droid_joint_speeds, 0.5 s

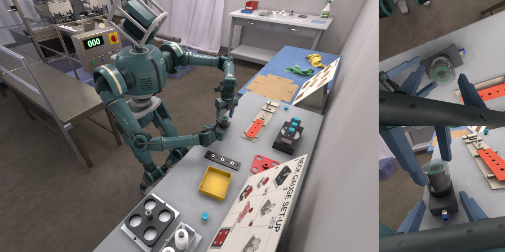R joints 46 6 -48 69 -85 66 -68, 478 127 41, -17 90 -41, 98 18 0, 68. L joints 83 41 -81 100 -95 95 -152, 471 173 92, 0 0 -100, 50 86 0, 66. Torso joints 380. Base. Camera 869 -592 754, -49 57 -65, 76 65 0

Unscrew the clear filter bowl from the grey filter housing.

[-0.02, -0.06, -0.02, -0.11, 0.00, -0.03, -0.08, 0.38, -0.07, 0.00, -0.04, -0.01, -0.06, -0.07, -0.07, 0.40, 0.000, 0.000, 0.000, 0.000]
